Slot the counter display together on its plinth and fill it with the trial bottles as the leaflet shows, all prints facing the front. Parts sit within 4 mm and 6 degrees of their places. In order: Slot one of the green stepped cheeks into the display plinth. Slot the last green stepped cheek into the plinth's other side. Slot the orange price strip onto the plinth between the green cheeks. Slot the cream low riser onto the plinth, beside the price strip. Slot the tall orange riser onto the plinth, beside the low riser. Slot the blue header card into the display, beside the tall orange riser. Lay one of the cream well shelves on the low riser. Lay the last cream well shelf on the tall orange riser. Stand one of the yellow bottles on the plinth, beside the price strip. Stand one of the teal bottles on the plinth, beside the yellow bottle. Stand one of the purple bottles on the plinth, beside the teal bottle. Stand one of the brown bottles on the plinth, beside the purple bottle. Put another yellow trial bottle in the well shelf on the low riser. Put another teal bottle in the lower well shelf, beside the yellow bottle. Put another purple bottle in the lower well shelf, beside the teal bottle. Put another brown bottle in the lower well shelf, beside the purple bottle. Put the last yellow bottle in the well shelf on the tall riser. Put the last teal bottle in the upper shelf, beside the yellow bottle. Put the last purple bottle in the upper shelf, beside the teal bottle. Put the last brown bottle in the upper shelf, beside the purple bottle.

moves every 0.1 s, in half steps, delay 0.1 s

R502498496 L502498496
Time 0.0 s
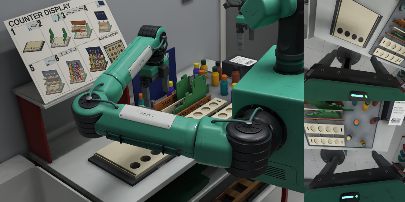C528 R578669678500600500552500586110e659654656 L486674584500600500552500585110e447641502

B499496506
B498487520
R501498498 B497475538
B497466551
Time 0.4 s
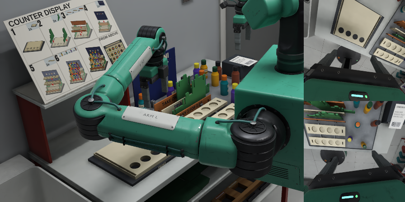C528 R574669680500600500548500588110e657655659 L486674582500600500549500587110e449641500

B497462557
B497465552
B497473542
L498498490 B498485525
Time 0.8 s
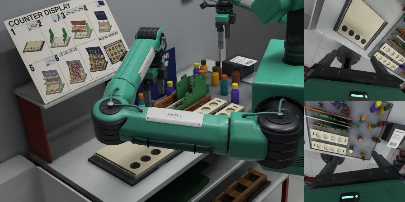C528 R556670690500600500534500594110e641654681 L485674579499600500534500594110e461641491

hold
hold
hold
hold
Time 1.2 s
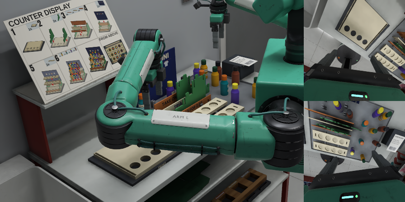C528 R552669689500600500531500595110e636654686 L484674576500600500531500595110e464642488

R503500503
hold
hold
hold
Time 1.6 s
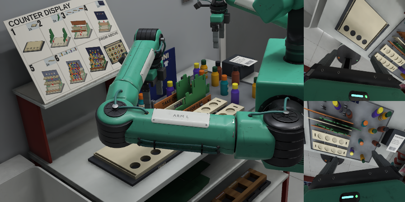C528 R552669690500600500531500595110e636654686 L484674577500600500531500595110e464641488

E502500
E506499
E508499
hold
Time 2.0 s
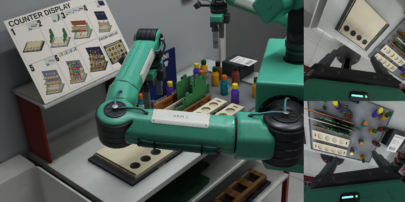C528 R552669690500600500531500595110e636654686 L484674577500600500531500595110e464641488

hold
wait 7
R501500499
R501500499500498500500
R500502497
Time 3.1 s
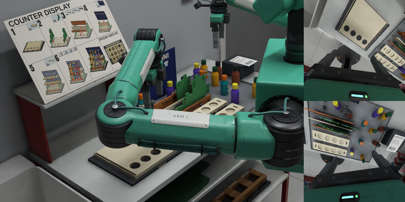C528 R552669690500600500531500595110e636654686 L484674577500600500531500595110e464641488

R500502497499498501500
R500504497499496501500
R500504497497494500500e494506500
R499506499497494500500e493506502
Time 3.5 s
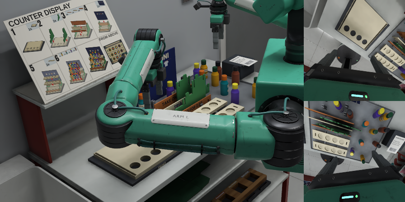C528 R552670690499600499529501596110e637655686 L484674577500600500531500595110e464641488

R496506499499494501500e497508500
R497508497499494501500e497508500
R496508496499494501500e493508502
R494510497497492500500e496506502
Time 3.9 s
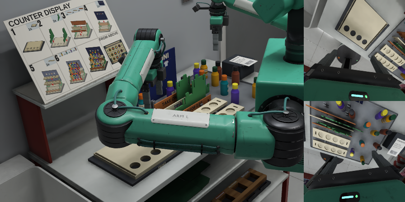C528 R551672690499600497524503597110e636657686 L484674577500600500531500595110e464641488

R493510496496490502500e496506502
R493510496497490503500e490508502
R491512495497490503500e493512502
R489512495497488503500e493508502
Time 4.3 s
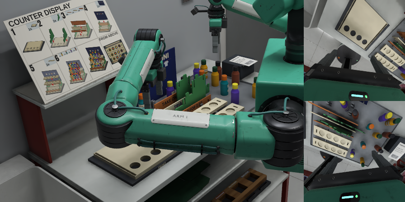C528 R549675690498600495518505598110e635659686 L484674577500600500531500595110e464642488

R489514495497488503500e493508502
R487514493497488503500e486508503
R486514492496486502500e482510505
R483512492497484503500e482508505
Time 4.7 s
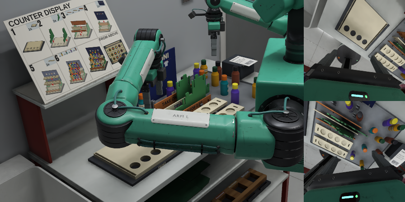C528 R546678689497600492509508599110e633662686 L484674577500600500531500595110e464641488

R481512491497484503500e489506503
R481514488497484503500e486504503
R478512488497484503500e482506505
R478512488497484503500e479506505
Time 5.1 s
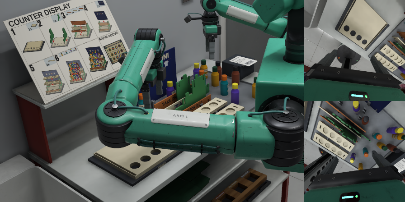C528 R542682688497599489496510599110e629664687 L484674577499600500531500595110e464641488

R476510488499482504500e479504505
R477510486499482504500e479502505
R477508486500482503500
R476506485500482503500e476504505
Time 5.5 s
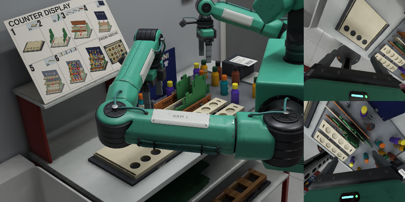C528 R536685686496599487483512598110e625665688 L484674577500600500531500595110e464642488

R474506487500482503500e473502505
R474506487500482503500e473500505
R474502487502480504500e473500505
R476500485503480503500e470498505
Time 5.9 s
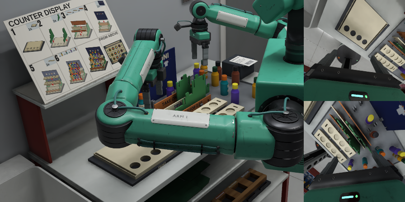C528 R531687684497599487470512595110e620664689 L484674577500600500531500595110e464641488

R477500486501482501500e470496505
R477500489501484501500e473492505
R479498491504484501500e475496503
R480496489506482503500e475490503
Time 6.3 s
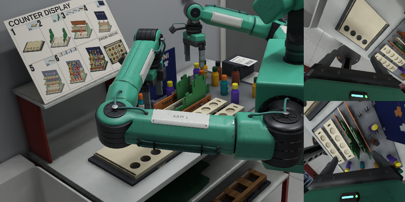C528 R525687681497599487457510589110e615663690 L484674577500600500531500595110e464642488

R480496489504484501500e475488503
R483494492504486501500e477490503
R484494493504486501500e480486503
R486494495504486501500e479488502
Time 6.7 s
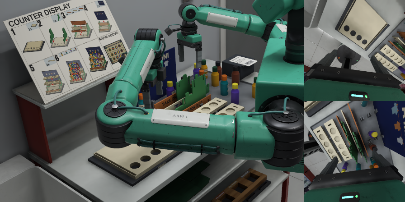C528 R520687680498600491446507584110e610660691 L484674577499600500531500595110e464641488

R487492493506486500500e479488502
R489494495506488500500e482486502
R490494496504490501500e484484502
R491492497503490500500e487484502
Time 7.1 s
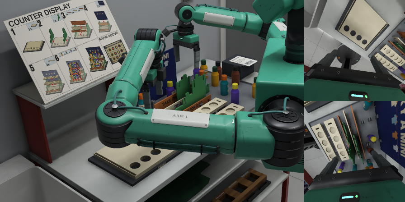C528 R517686679499600494438504578110e607657692 L484674577500600500531500595110e464641488

R493492499504490498500e487488502
R494492500506492500500e490488502
R494494500504494501500e489490500
R496492499503494500500
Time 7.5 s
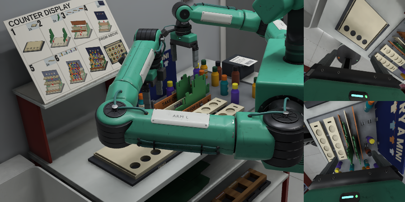C528 R515685680500600497432502574110e605654692 L484674577500600500531500595110e464642488

R497494497503494500500e490488502
R499494499503496500500e492488500
R499494499503496500500e493490502
R499496499
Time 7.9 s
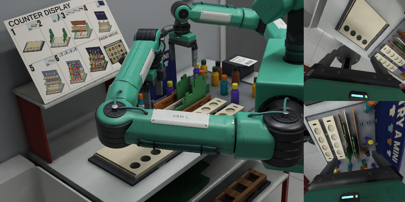C528 R514684680500600499429501571110e604651692 L484674577500600500531500595110e464641488

hold
hold
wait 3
R503496494
R503494494
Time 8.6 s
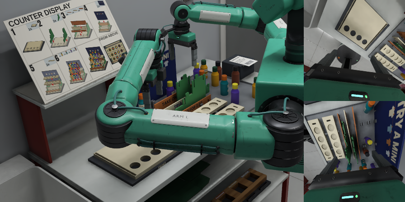C528 R514684680500600500429500570110e604651692 L484674577500600500531500595110e464641488

hold
hold
R503480497 L494498486e500486486
R503466497501498499460 L482498469e499466463
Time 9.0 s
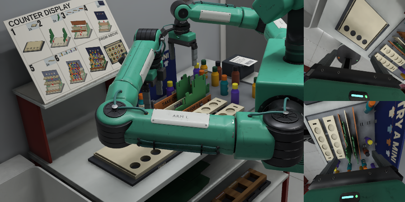C528 R514684680500600500429500570110e604651692 L484674577500600500531500595110e464641488

R501482496501498499460 L469498448e500456442
R501512496500500500460 L459498436e500470431
R503546497500500500460 L450498425e499492422
R501568499500500500460 L446498421
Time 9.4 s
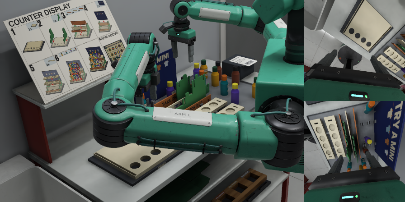C528 R514681680500600500428500569066e603650692 L478674567499600500532500595110e464634476

R501564499501500499476 L443500418
R503542497 L443500415
R501520496501500501500 L444498414
L444496417
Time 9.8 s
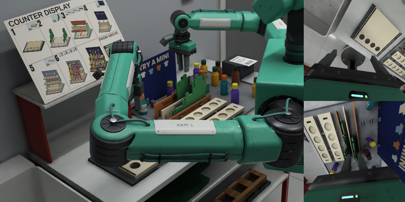C528 R514694680501600500428501569021e605653692 L465675550500600500532500595110e465636458

L443498418
L444498417
L444498417e520504439
L444500417e521502443
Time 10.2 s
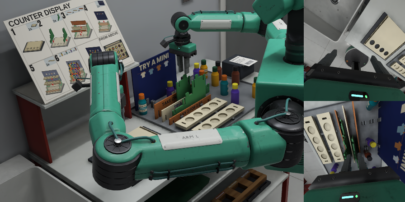C528 R514695680500600501428500569021e605653692 L452674532500600500532500595110e468639442

L444500417
L444498417
L443498418
L444498419
